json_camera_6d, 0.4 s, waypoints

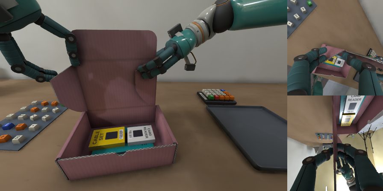R 1 -71 301, -83 54 13, 16 46 -87, 3, tips 0 -9 144, 12 10 146, -12 12 145. L -185 -66 249, 22 57 79, 77 -60 22, 39, tips 0 26 145, 12 -28 147, -12 -30 147. Base. Head 0 28. Camera 275, 0 -88 -47
{"right": {"position": [0.001, -0.071, 0.301], "rotation": [0.535, 0.699, 0.475, 0.165, 0.465, -0.870], "gripper": 0.003, "thumb": [0.000, -0.009, 0.144], "index": [0.012, 0.010, 0.146], "middle": [-0.012, 0.012, 0.145]}, "left": {"position": [-0.185, -0.066, 0.249], "rotation": [-0.600, -0.562, 0.569, 0.770, -0.599, 0.221], "gripper": 0.039, "thumb": [0.000, 0.026, 0.145], "index": [0.012, -0.028, 0.147], "middle": [-0.012, -0.030, 0.147]}, "base": [0.000, 0.000, 0.000], "head": [0.002, 0.489]}

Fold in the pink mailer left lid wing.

{"right": {"position": [0.000, -0.070, 0.301], "rotation": [0.534, 0.699, 0.476, 0.165, 0.466, -0.869], "gripper": 0.000, "thumb": [0.000, 0.011, 0.133], "index": [0.012, -0.009, 0.137], "middle": [-0.012, -0.002, 0.139]}, "left": {"position": [-0.184, -0.068, 0.245], "rotation": [-0.662, -0.368, 0.653, 0.592, -0.791, 0.156], "gripper": 0.066, "thumb": [0.000, 0.046, 0.145], "index": [0.012, -0.037, 0.147], "middle": [-0.012, -0.040, 0.147]}, "base": [0.000, 0.000, 0.000], "head": [0.002, 0.489]}
